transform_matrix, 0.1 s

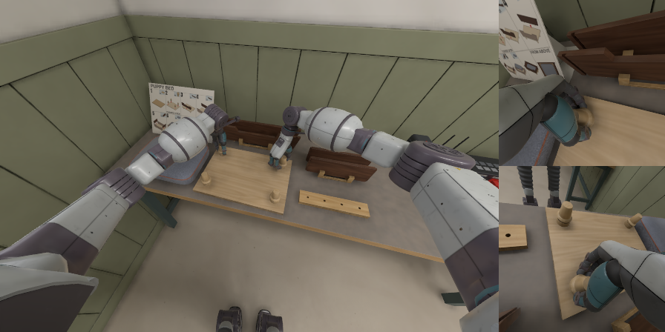R 718 -116 874, 17 -25 -95, -58 75 -30, 37, tips 21 31 153, 34 87 155, 9 89 155. L 785 217 869, -25 -15 -96, -79 -55 29, 39, tips 21 -29 153, 34 -88 154, 8 -88 154. Base. Head 5 50. Camera 128 7 1526, 64 5 -77, 9 -100 0
right matrix: -0.793 -0.585 0.173 0.718 -0.610 0.754 -0.245 -0.116 0.013 -0.300 -0.954 0.874; gripper: 0.037; thumb: 0.021 0.031 0.153; index: 0.034 0.087 0.155; middle: 0.009 0.089 0.155
left matrix: 0.565 -0.787 -0.248 0.785 -0.825 -0.547 -0.146 0.217 -0.021 0.286 -0.958 0.869; gripper: 0.039; thumb: 0.021 -0.029 0.153; index: 0.034 -0.088 0.154; middle: 0.008 -0.088 0.154
base: 0.000 0.000 0.000
head: 0.086 0.872

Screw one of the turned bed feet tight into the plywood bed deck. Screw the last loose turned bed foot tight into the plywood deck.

right matrix: -0.981 -0.188 0.057 0.718 -0.196 0.937 -0.289 -0.117 0.001 -0.295 -0.956 0.873; gripper: 0.022; thumb: 0.026 0.065 0.141; index: 0.031 0.069 0.150; middle: 0.008 0.069 0.148
left matrix: 0.136 -0.944 -0.299 0.786 -0.991 -0.132 -0.034 0.215 -0.007 0.301 -0.954 0.869; gripper: 0.024; thumb: 0.025 -0.066 0.141; index: 0.032 -0.069 0.149; middle: 0.008 -0.070 0.148
head: 0.087 0.872
